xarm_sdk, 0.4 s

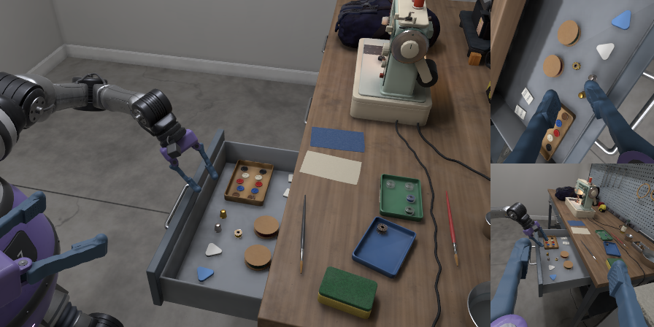R 398 -87 456, 33 92 -23, 93 -36 -7, 100. L 415 361 147, 60 -16 -79, -65 -67 -36, 33. Camera 708 -410 874, -19 75 -64, 97 24 0
right.set_servo_cartesian([398.3, -87.3, 456.1, -162.6, -76.4, 52.1])
right.set_gripper_position(850)
left.set_servo_cartesian([414.7, 360.9, 146.8, -155.7, -30.1, -56.7])
left.set_gripper_position(284)

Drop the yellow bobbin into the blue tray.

right.set_servo_cartesian([398.3, -87.4, 456.1, -162.5, -76.4, 52.1])
left.set_servo_cartesian([456.8, 346.4, 146.7, -165.0, -32.4, -36.6])
